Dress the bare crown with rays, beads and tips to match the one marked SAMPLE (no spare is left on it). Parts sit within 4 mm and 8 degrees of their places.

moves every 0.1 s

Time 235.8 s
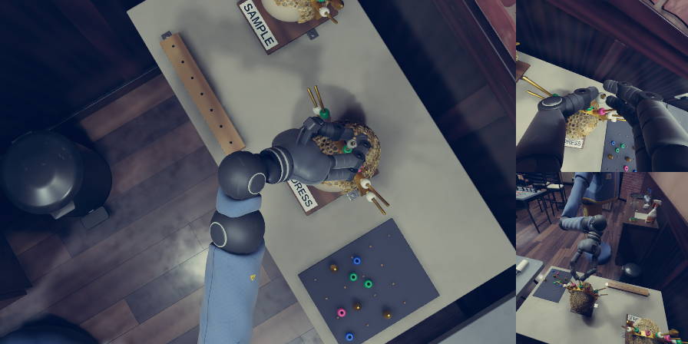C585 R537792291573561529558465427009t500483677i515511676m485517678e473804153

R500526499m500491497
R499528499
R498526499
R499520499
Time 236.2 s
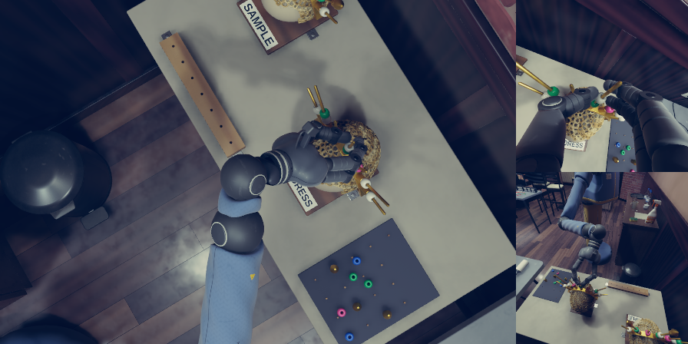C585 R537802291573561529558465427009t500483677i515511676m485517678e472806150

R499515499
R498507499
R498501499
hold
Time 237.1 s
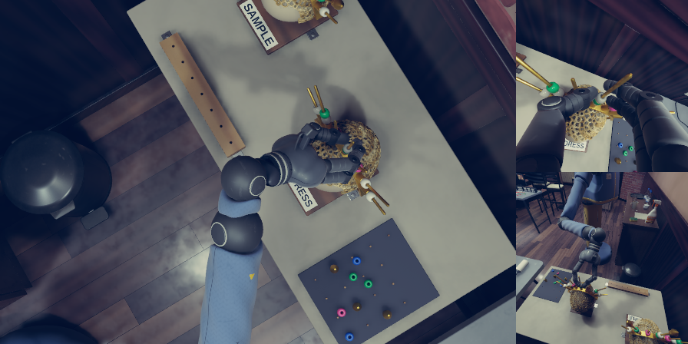C585 R537807291573561529558465427011t500481677i515512676m485518679e472806148

Rt500497499i500505500m500504499
Rt500495500i500507501m500505500
Ri500507501m500503500
Rt500498500i500506501m500501500
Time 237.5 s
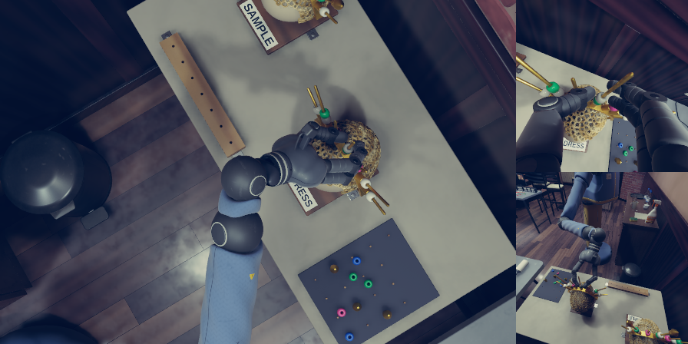C585 R537807291573561529558465427021t500477677i515518677m485523678e472806148

Ri500504501
hold
hold
hold
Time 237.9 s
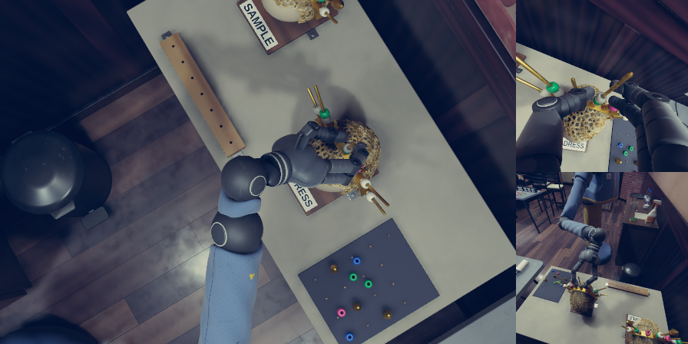C585 R537807291573561530558465427023t500476676i515522678m485523678e472806148

R493493488t500501500m500498499
R487489477t500505499i500497500m500495499
R482487468500501500500t500501500i500499500m500498500
R482488465500502500500t500505498i500496499m500496499
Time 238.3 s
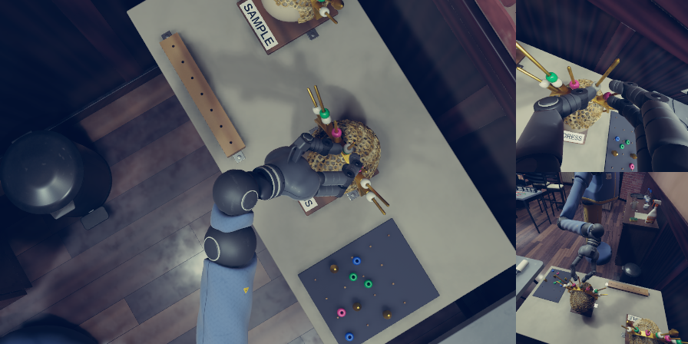C585 R532804284573561530558465427018t500479676i515520678m485520678e472808142

R483497463500505500500t500499501i500500501m500501501
R486508460500509500500
R489519457500513500500e521480467
R491525455500516500500m500501500e522475470
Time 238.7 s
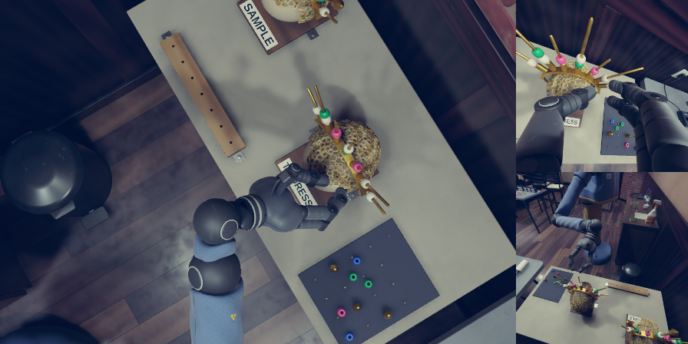C585 R527806270575561524552466422019t500478677i515520678m485520678e478803128

R491528454500517500500e521475474
R491528454500517500500e517478479
R491529454500517500500e512483482
R492528455500518500500
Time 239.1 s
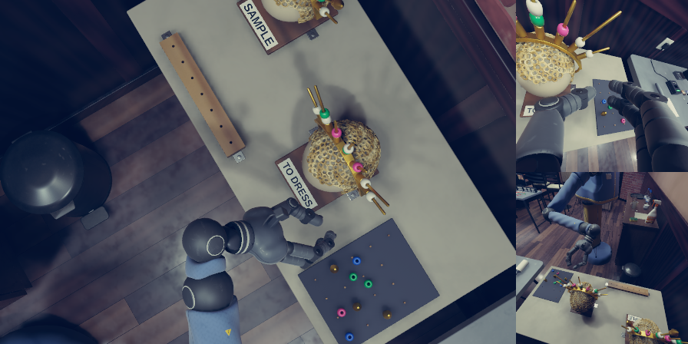C585 R523820248579561505530467411020t500478677i515521679m485521678e487792117

R494529455500518500500
R497530456500518500500
R503531459500519500500
R510529464501520500500
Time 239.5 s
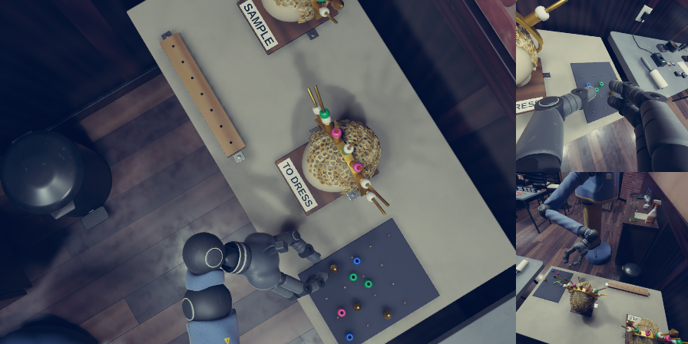C585 R522833230578560486507468405020t500478677i515521679m485521678e490787112

R519528471501521500500
R527528478501521500500
R536525487500520500500
R542523493501519500500
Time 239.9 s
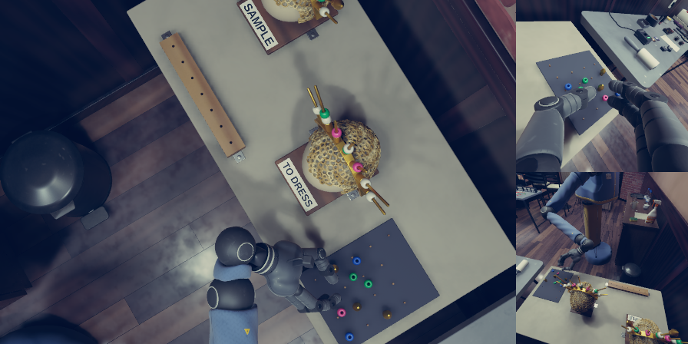C585 R533845221571561464479469407020t500478677i515521679m485521678e487791116

R548520499501518500500
R548519503501517500500
R541522505501513500500
R530525505501509499500
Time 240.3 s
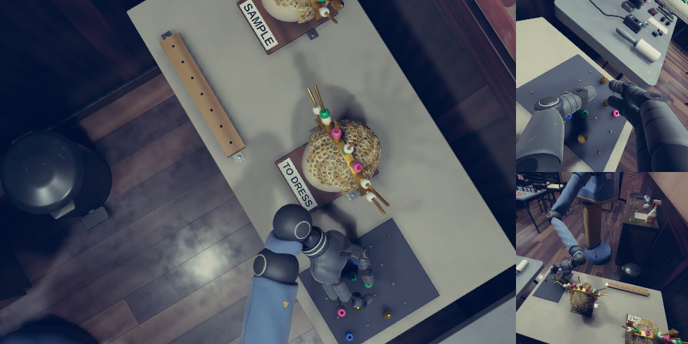C585 R553855221559562448457470415020t500478677i515521679m485521678e482797130

R516524502501504499500
R507518500
R501510499
R499502499
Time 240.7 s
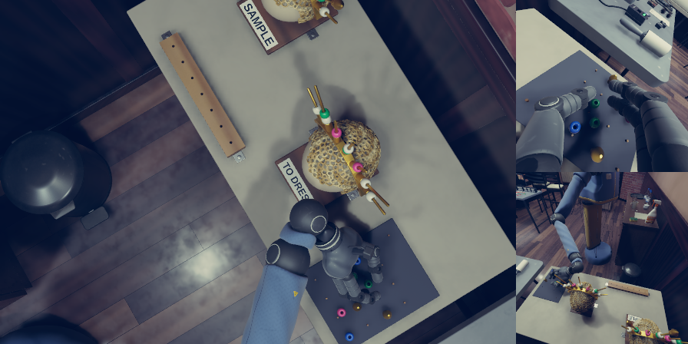C585 R557863222557562446453470417020t500478677i515521679m485521678e479801136

hold
hold
hold
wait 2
R499506499e496503509
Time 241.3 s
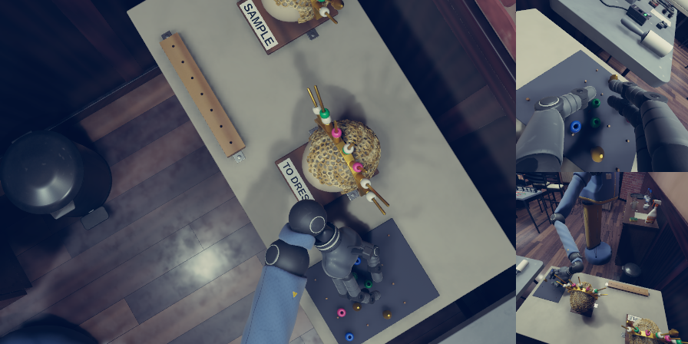C585 R557864222558562447454471416020t500478677i515521679m485521678e479801135

R499513499e494505513
R499514499
R499511500500500500500
R499510499
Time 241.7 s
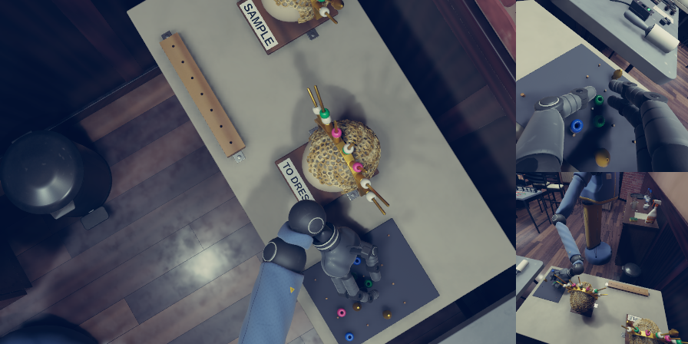C585 R557870222558562446454470416020t500478677i515521679m485521678e478802138

R499508499
R499504499
hold
Rt500499500
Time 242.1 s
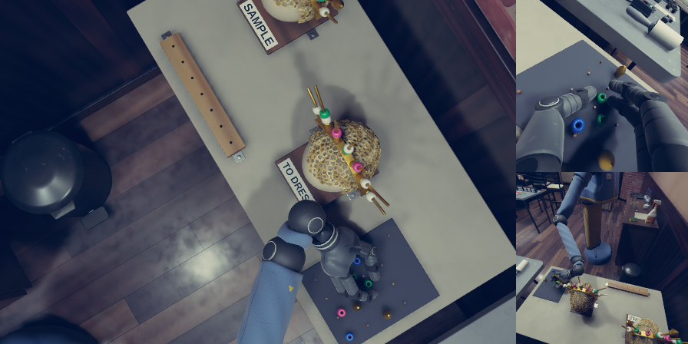C585 R557872222558562447454471416019t500479677i515521679m485521678e477803139

hold
Rt500504500i500495500m500496500
Rt500505500i500494499m500495500
Rm500495500
Rt500502499m500497499
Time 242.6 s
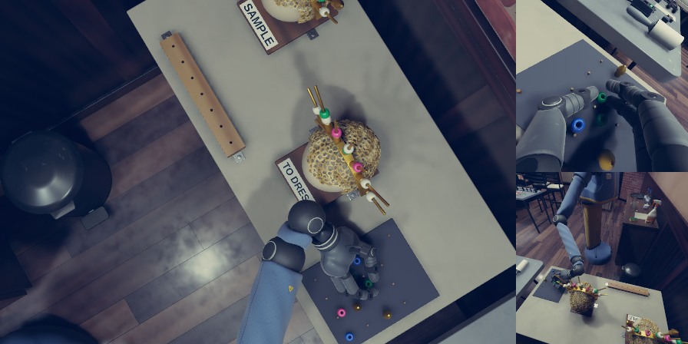C585 R557872222558562447454471416012t500482677i515515678m485518679e477803139

Rt500505498i500496499m500495498
Rt500504498i500498499m500496498
R499495499i500497499
R499483499m500495499
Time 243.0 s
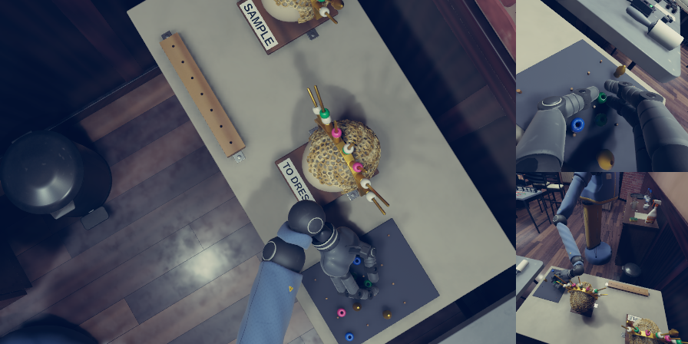C585 R557872222558562446454470416009t500483676i515512677m485518678e477803139

R499469500501499500500
R497457503503495500500t500504499i500499500m500494498
R494451507505490500500t500505498i500498499m500493497
R491452510507486500500t500506498
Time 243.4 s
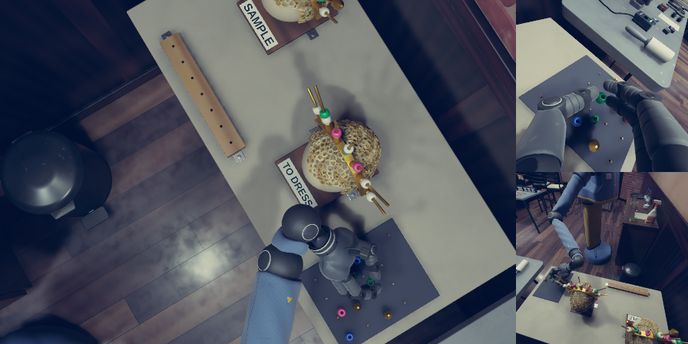C585 R555854225563564456463475410008t500484676i515511676m485517678e482797131

R490458512508484500500i500498499m500493497
R489461513509483499500t500507497i500498499m500492497
R490462513509483499500t500508497i500497499m500491497
R490462512509483499500
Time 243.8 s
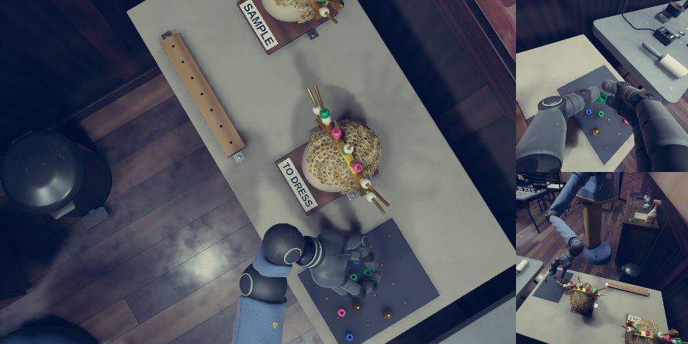C585 R551839231570568482486488402006t500485675i515508675m485518678e483798119

R491462512509482499500m500490497
R490462513509482499500
R490462512509483499500
R491464512509484499500t500505498
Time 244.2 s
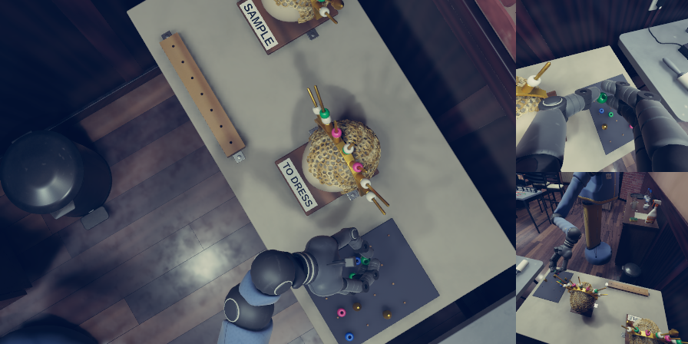C585 R548823237572569509511501401005t500485675i515508675m485518678e471811112

R492467511508485499500i500501501m500490497
R492470510507485499500
R492471510507486498500t500505499m500491497
R492473510507487498500t500504499i500501500m500492497e431541553
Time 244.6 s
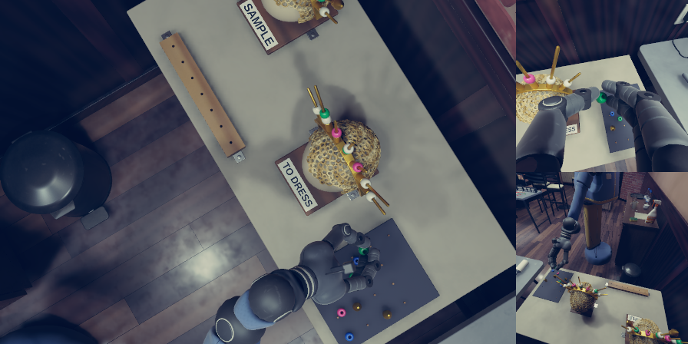C585 R545810242568567530532510406006t500484676i515509676m485518678e447831124

R493476509507489499500t500504499m500493497e434532560
R494479507506490499500t500503499i500502501
R494480507505491499500t500502499i500503501m500495498
R494481507505491499500t500501499
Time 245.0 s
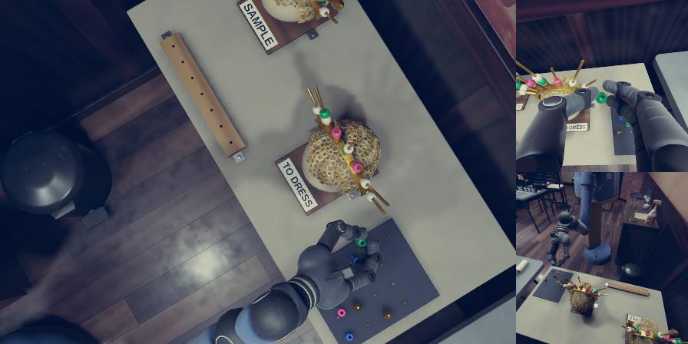C585 R543802245563564545545517412008t500483676i515511677m485517678e422841150

R494482506505492499500t500501500i500502501
R494482506505492500500t500503499
R496481505504492500500t500504499i500499500
R496482506504493500500i500499500
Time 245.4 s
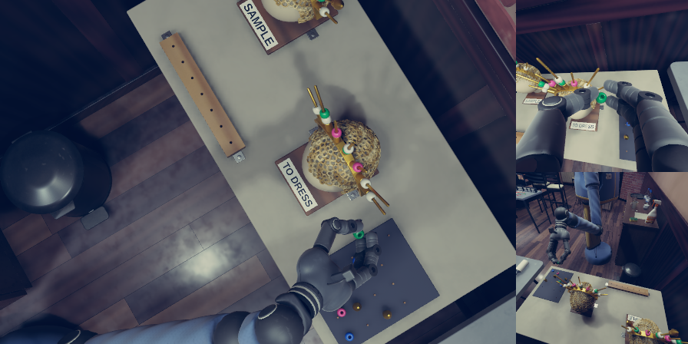C585 R541795248557560556556523420009t500483676i515512677m485517678e403835183

R496484505503494500500m500495498
R496487503502495500500t500505498i500499499m500494498
Rt500503499
Rt500502499i500501500m500496499
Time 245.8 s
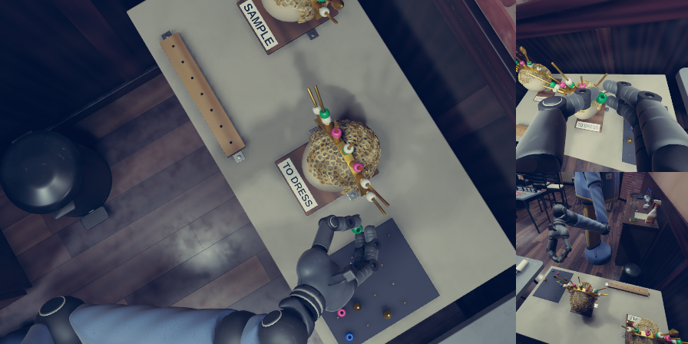C585 R540791250553558561560525424008t500483676i515510676m485517678e397825202

hold
R499498499
Rm500495499
hold
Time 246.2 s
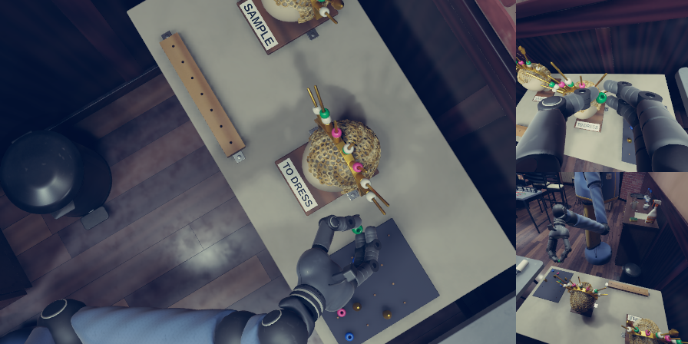C585 R540791250554558561560524424009t500483676i515512677m485517678e398826200

hold
R510499504501500500500
R521500510
R529501513501500499500
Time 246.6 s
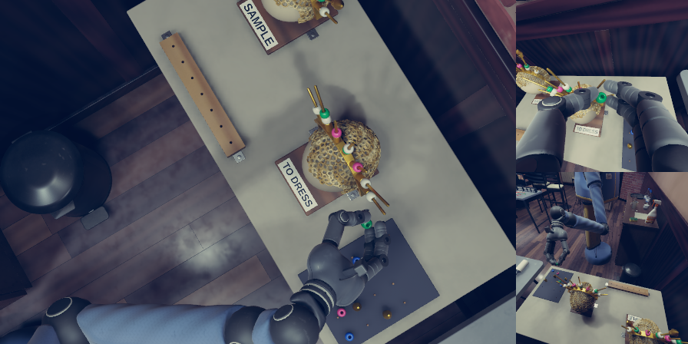C585 R546792253553558561560525424009t500483676i515512677m485517678e401825201

R530501513t500503499
R526500512t500504499m500495498
R519499509i500499500m500494498
R510500506501500499500t500505499
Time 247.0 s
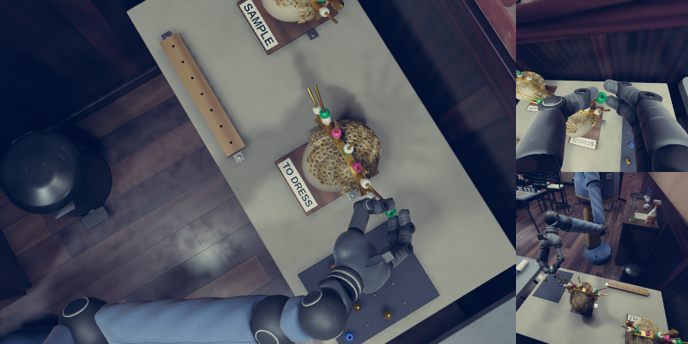C585 R556793258554558562560525424008t500483677i515511677m485517678e409822201

R503501503t500504499
R498502502t500502499i500501500m500496498
R497502502
R497503502e503505491
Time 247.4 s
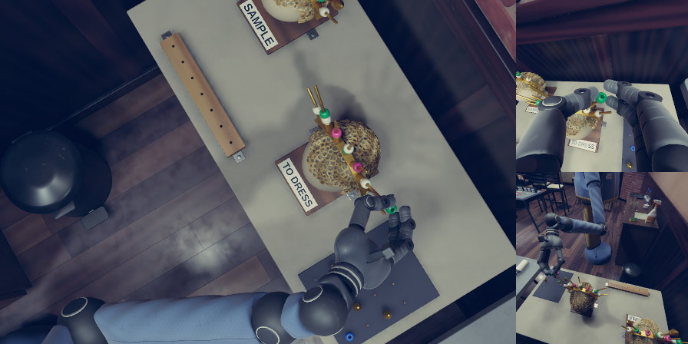C585 R556794260554557562560525424009t500483677i515512677m485517678e409822201

R498503502m500496499e503505492
R498503501e501504495
R497502501t500503499e499501498
R497501501e500501498
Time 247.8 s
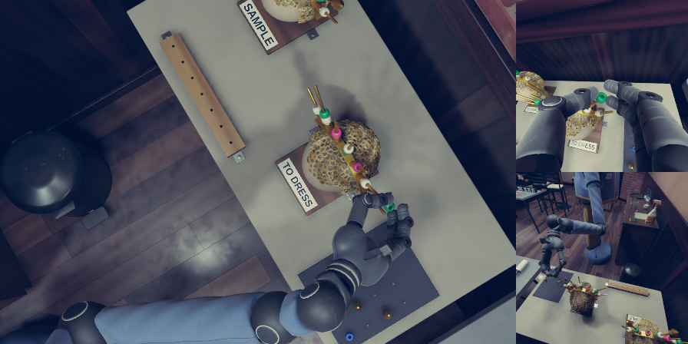C585 R556796261554557562560525424009t500483677i515512677m485517678e409824199

Re502500499
hold
hold
R496506503
R493515508
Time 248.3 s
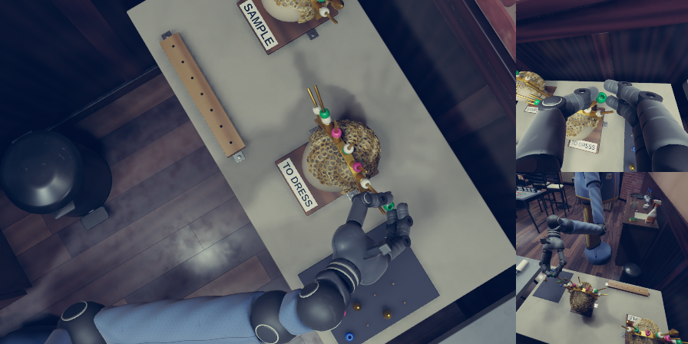C585 R555797261554557562560525424009t500483677i515512677m485517678e408824199

R491521512
R490522513
R490521513
R491520512
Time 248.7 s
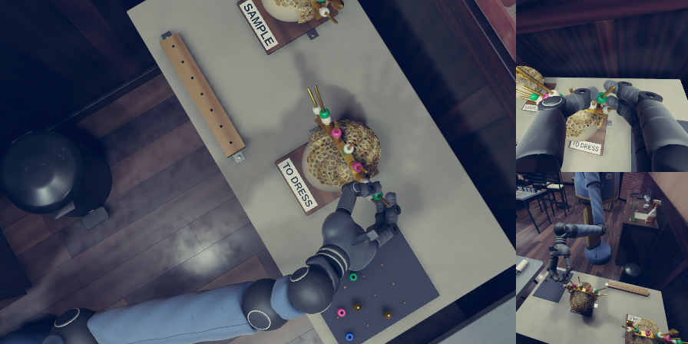C585 R552807267554557562560525424009t500483677i515512677m485517678e404828195

R492517510
R493513508
R496505503
R498500500
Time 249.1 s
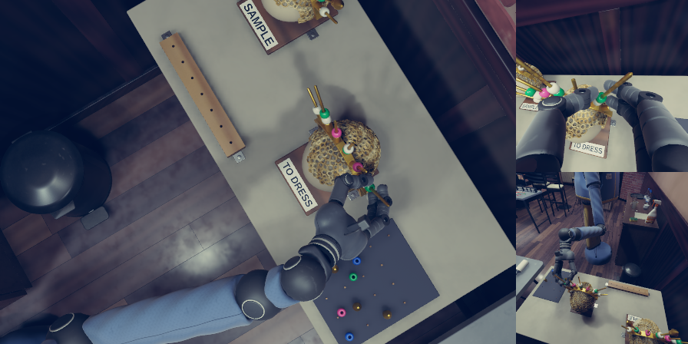C585 R550813271554557562560525424009t500483677i515512677m485517678e401830193

R499498499
hold
Rt500502499m500497499
Rt500501500m500499500
Rt500499500i500501500m500501500
